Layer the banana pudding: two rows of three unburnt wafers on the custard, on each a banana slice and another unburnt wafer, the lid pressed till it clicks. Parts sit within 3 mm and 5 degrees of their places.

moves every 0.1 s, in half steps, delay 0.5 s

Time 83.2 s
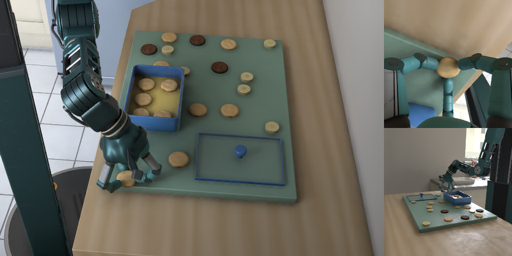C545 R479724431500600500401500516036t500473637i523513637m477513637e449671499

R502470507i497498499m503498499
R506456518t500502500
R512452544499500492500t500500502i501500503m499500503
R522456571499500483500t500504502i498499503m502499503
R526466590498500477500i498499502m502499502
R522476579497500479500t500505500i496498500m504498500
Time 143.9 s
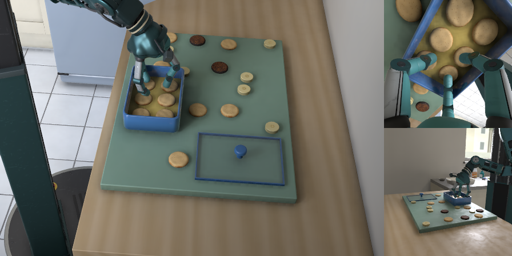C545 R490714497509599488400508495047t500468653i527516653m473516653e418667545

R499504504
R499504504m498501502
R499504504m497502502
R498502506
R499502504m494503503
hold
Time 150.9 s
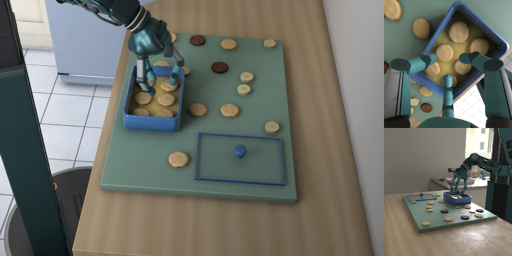C545 R494706490519597486402518495046t500468653i527516653m473516653e424668546

R506500500500502503500
R514498499499504507500
R525492498497508510500
R535486498496510515500
R544484498496514517500
R549488497495516519500
R544504498494514516500
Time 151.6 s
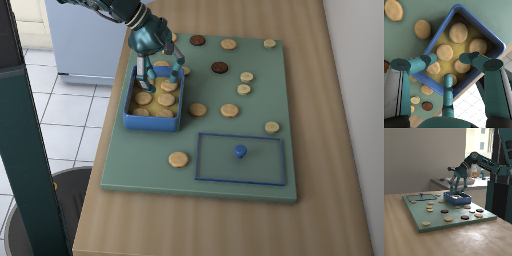C545 R494705490518597486402517495046t500468653i527516653m473516653e425669545

R533520499495510512500
R516524500
R504518501499502502500
R499510502
hold
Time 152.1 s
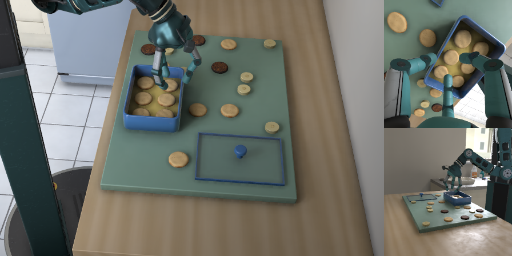C545 R503702489503598482400504505046t500468653i527516653m473516653e431673529

hold
hold
R500508500
R502518501
R502528501
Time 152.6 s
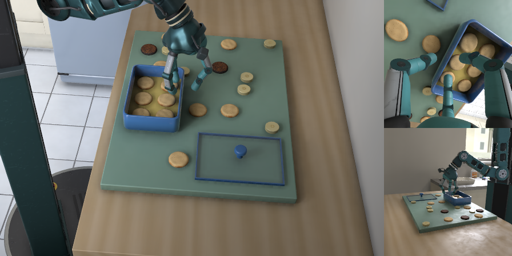C545 R507706489497598479400499510046t500468653i527516653m473516653e435674526

R502534501
R500532500
R500528500
R500520500
R500512500
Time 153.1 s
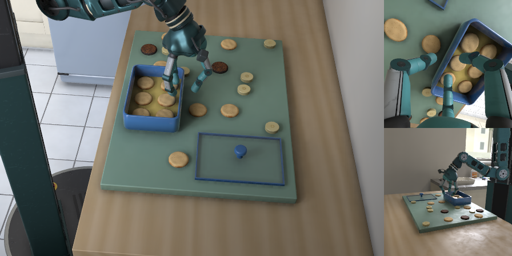C545 R508707489497598480400499510046t500468653i527516653m473516653e434674526

hold
hold
R500502500
R499502502m499501500
R497502503
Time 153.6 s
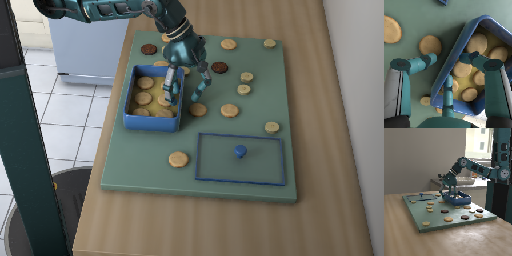C545 R508715489497598480400499510046t500468653i527516653m473516653e432673527

hold
R499500502m497502501
R499500502
hold
Rm497502501
hold
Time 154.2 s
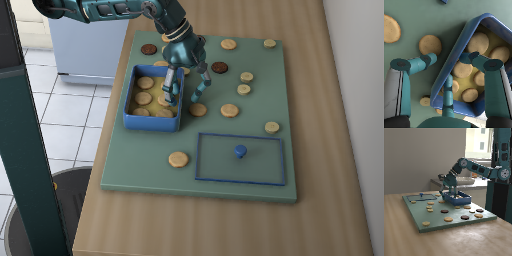C545 R508716490497598480400499510045t500468653i527516653m474515652e432673527

hold
R501500498
R503498497m496502501
R503494497
R501490498
R501480498m501500500
R501470498m502499500
R500464500
R500462500
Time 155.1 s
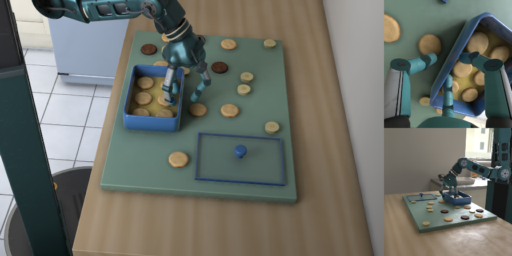C545 R507716490497598480400499510046t500468653i527516653m473516652e432673527

R500468500
R501478498
R501490498
R500496500
hold
